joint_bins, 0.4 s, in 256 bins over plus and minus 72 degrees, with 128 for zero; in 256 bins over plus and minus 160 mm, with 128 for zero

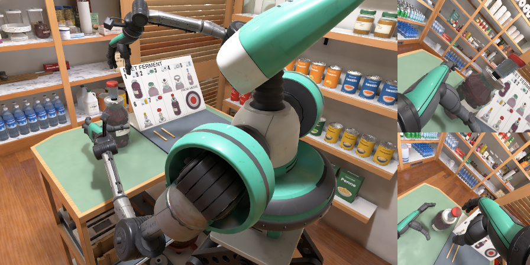R joints 125 27 -99 76 -96 79 -124, 614 -103 350, 1 0 -100, 99 -12 1, 74, tips 15 3 125, 24 91 126, 6 91 125, -10 41 63, -21 39 57. L joints 35 8 -31 81 33 -22 72, 653 -55 132, 31 -93 -18, -95 -32 -1, 96, tips 16 36 108, 21 -129 108, 4 -128 110, -13 -129 105, -30 -123 86. Torso joints 279. Base. Camera -128 540 652, 45 -73 -51, -83 -55 6

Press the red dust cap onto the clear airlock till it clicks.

131 133 129 139 128 131 134 200 128 128 128 128 128 128 128 128 128 128 128 129 128 128 129 122 144 131 144 140 125 127 255 128 128 128 128 128 128 128 127 128 128 128 128 128 128 128 128 128 128 128
